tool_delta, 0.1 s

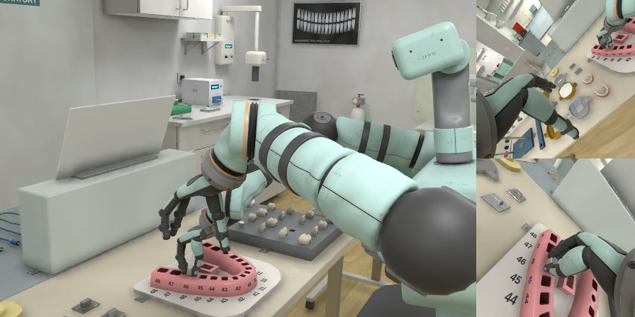R -94 498 1030, 0 100 -5, -81 3 59, 12, tips 14 28 105, 20 52 105, 6 53 106. L -55 289 704, 0 100 0, 86 0 -52, 81, tips 13 10 103, 18 -89 104, 3 -90 105. Base. Camera 556, 1 23 97, 100 -2 0

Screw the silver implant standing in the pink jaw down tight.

R500501499498499548511t500494499i500508500m500505499 L500500500500500500500 B500500500
